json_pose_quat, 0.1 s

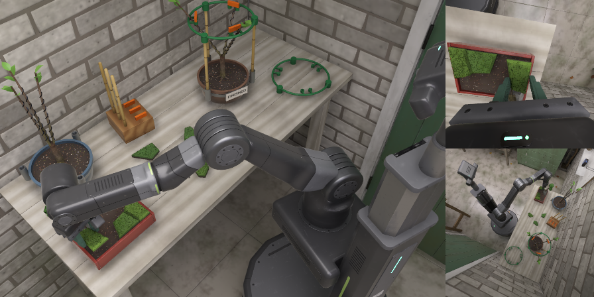R 219 673 98, 0 -1 -100, -55 84 -1, 40. Base. Camera -442 607 1062, 59 -30 -75, -47 -88 -2
{"arm": {"position": [0.219, 0.673, 0.098], "rotation": [0.001, 0.286, -0.958, 0.007], "gripper": 0.040}, "base": [0.000, 0.000, 0.000]}

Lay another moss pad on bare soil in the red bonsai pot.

{"arm": {"position": [0.218, 0.676, 0.090], "rotation": [0.000, 0.286, -0.958, 0.001], "gripper": 0.038}}
